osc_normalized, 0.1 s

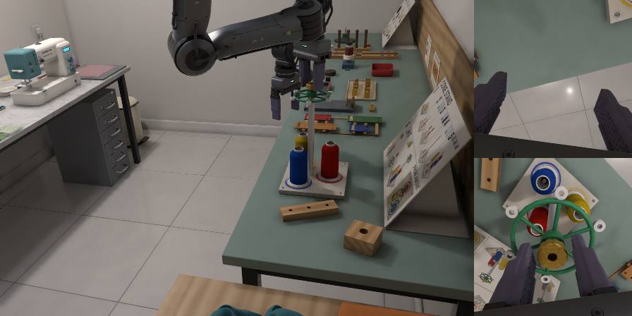R 199 40 303, 0 0 -100, -77 64 0, 40. L 90 240 138, 0 0 -100, -44 -90 0, 94. Base. Camera 347 -1099 688, -28 84 -47, 96 28 -7

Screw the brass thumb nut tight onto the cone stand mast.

[0.000, 0.000, 0.000, 0.000, 0.000, 0.000, 0.99, 0.000, 0.000, 0.000, 0.000, 0.000, 0.000, -1.00, 0.000, 0.000, 0.000]
